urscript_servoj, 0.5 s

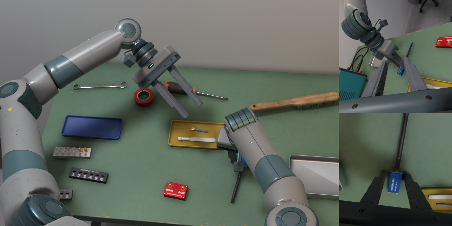R joints 83 -21 -105 50 -95 66 -140, 641 274 15, 17 12 -98, -56 83 0, 46. L joints 41 70 -35 85 132 -80 59, 570 410 191, 12 -86 -50, -77 24 -59, 40. Torso joints 692. Camera 56 -318 1395, 31 50 -81, 79 -61 -8
servoj([1.4489, -0.3611, -1.8387, 0.8703, -1.6528, 1.1558, -2.4510]) # right
rq_move(163) # right
servoj([0.7092, 1.2205, -0.6127, 1.4843, 2.3114, -1.3991, 1.0295]) # left
rq_move(175) # left
set_torso([0.692])

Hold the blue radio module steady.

servoj([1.4476, -0.3650, -1.8376, 0.8614, -1.6502, 1.1586, -2.4574]) # right
rq_move(221) # right
